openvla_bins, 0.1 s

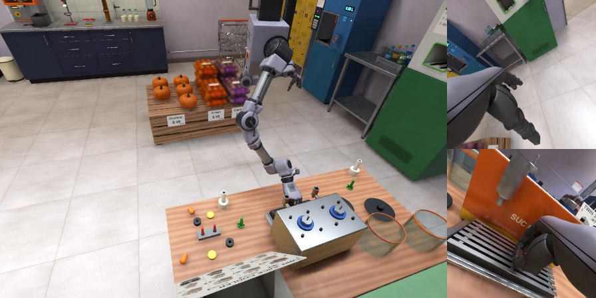R 371 303 1171, 6 90 43, 27 40 -87, 17, tips 14 30 124, 22 62 126, 5 63 125, -12 43 56, -28 40 51. L 557 -479 1765, -3 77 64, -87 30 -39, 96, tips 15 12 123, 26 -105 124, 5 -106 125, -16 -106 122, -40 -102 103. Base. Camera 1038, 3 -77 -64

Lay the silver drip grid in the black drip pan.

129 130 127 128 128 128 6 128 128 128 128 128 128 128 128 128 128 128 128 128 128 128 128 128 128 128 128 128 255 128 128 128 128 128 128 128 128 128 128 128 128 128 128 128 128 128 128
